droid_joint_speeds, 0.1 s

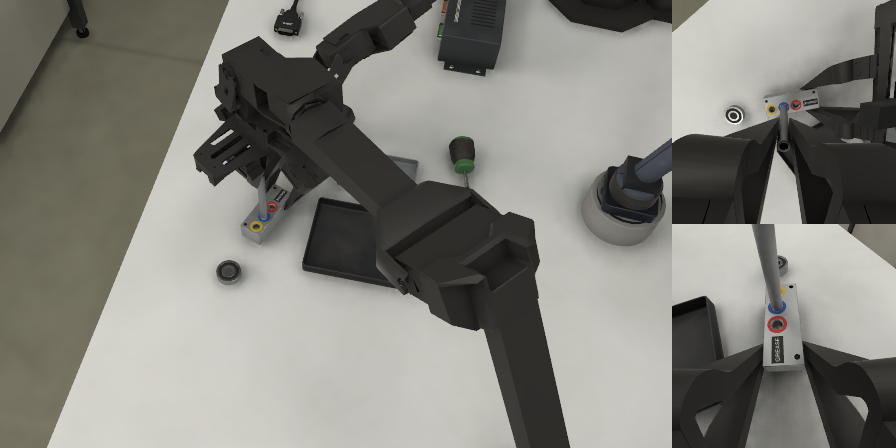R joints 51 56 50 29 36 140, 453 112 916, 18 67 -72, 96 -27 -1, 29. L joints 38 33 64 0 82 -173, 464 154 1005, 0 -1 -100, -52 -86 1, 9. Camera 252 670 1777, 11 -53 -84, -96 -26 3

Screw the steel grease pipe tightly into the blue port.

[0.00, 0.00, 0.00, 0.00, 0.00, -0.01, 0.63, 0.00, 0.00, 0.00, 0.00, 0.01, -0.04, 0.64]
